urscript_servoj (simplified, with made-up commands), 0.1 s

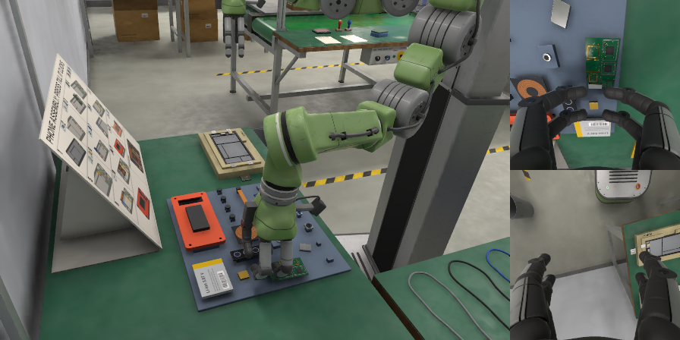R joints 6 -23 95 46 107 162 11, 472 -240 213, 0 0 -100, 0 100 0, 126, tips 18 -74 147, 18 74 147, -18 74 147, -18 -74 147. L joints 36 4 28 71 143 120 23, 468 461 25, 12 2 -99, -16 99 0, 20, tips 18 18 131, 18 -18 131, -18 -18 130, -18 18 130. Torso joints 749. Camera 558 938 537, -12 -83 -54, -99 12 5
right: servoj([0.1105, -0.4019, 1.6514, 0.8038, 1.8741, 2.8310, 0.1929])
right: rq_move(0)
right: set_thumb([0.018, -0.074, 0.147])
right: set_index([0.018, 0.074, 0.147])
right: set_middle([-0.018, 0.074, 0.147])
right: set_ring([-0.018, -0.074, 0.147])
left: servoj([0.6281, 0.0747, 0.4940, 1.2380, 2.4898, 2.0888, 0.4016])
left: rq_move(214)
left: set_thumb([0.018, 0.018, 0.131])
left: set_index([0.018, -0.018, 0.131])
left: set_middle([-0.018, -0.018, 0.130])
left: set_ring([-0.018, 0.018, 0.130])
set_torso([0.749])

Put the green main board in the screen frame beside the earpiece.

left: servoj([0.6260, 0.0782, 0.4859, 1.2348, 2.4945, 2.0780, 0.4179])
